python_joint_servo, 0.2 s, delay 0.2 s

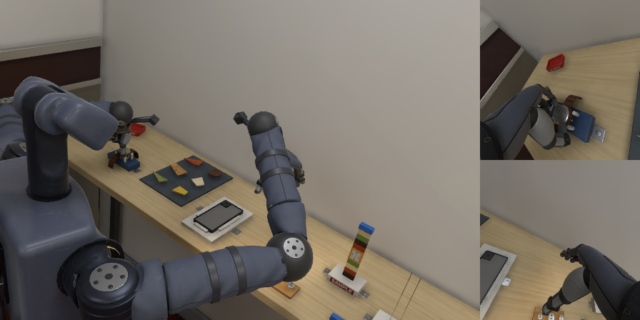R joints 97 23 -68 88 62 -98 58, 606 -71 214, 0 0 -100, 100 0 0, 96, tips 15 -12 123, 21 106 124, 4 106 125, -13 107 122, -28 104 102. L joints 63 82 -59 115 51 -98 91, 464 488 43, 0 0 -100, -45 -89 0, 21, tips 16 -22 107, 17 -71 108, 6 -45 63, -10 -43 56, -22 -42 50. Torso joints 577. Camera -199 -741 855, 61 62 -49, 76 -62 16
right.servo_j([1.697, 0.402, -1.179, 1.535, 1.086, -1.707, 1.004])
right.gripper.move(0.096)
right.move_thumb(0.015, -0.012, 0.123)
right.move_index(0.021, 0.106, 0.124)
right.move_middle(0.004, 0.106, 0.125)
right.move_ring(-0.013, 0.107, 0.122)
right.move_little(-0.028, 0.104, 0.102)
left.servo_j([1.102, 1.429, -1.028, 2.013, 0.893, -1.707, 1.593])
left.gripper.move(0.021)
left.move_thumb(0.016, -0.022, 0.107)
left.move_index(0.017, -0.071, 0.108)
left.move_middle(0.006, -0.045, 0.063)
left.move_ring(-0.010, -0.043, 0.056)
left.move_little(-0.022, -0.042, 0.050)
torso.move(0.577)

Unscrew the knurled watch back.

right.servo_j([1.697, 0.402, -1.179, 1.533, 1.086, -1.707, 1.004])
left.servo_j([1.092, 1.455, -1.028, 2.022, 0.904, -1.639, 1.526])
left.gripper.move(0.019)
left.move_index(0.017, -0.070, 0.108)
